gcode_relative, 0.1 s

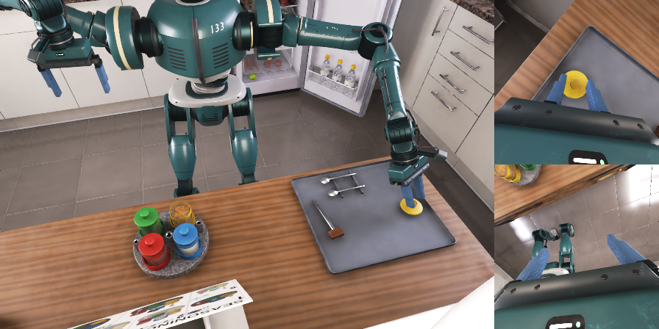R 298 -292 329, 0 0 -100, 0 -100 0, 110. L 534 572 49, 47 30 -83, 52 -85 -1, 38. Base. Camera 1024 58 785, -68 6 -73, 10 99 -2

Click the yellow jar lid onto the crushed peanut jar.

T2 G91 G1 X0.1 Y0.2 Z-4.4
